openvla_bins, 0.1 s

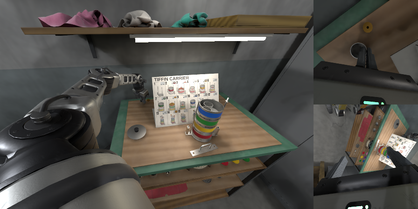R 309 164 -83, -26 42 87, -66 -73 16, 110. L -100 -23 812, 15 68 72, 80 34 -49, 4. Base. Head 49 35. Camera 1353, 0 -81 -58

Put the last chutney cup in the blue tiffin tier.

128 128 128 128 128 128 255 128 125 118 128 130 130 0 128 128 128 128 128
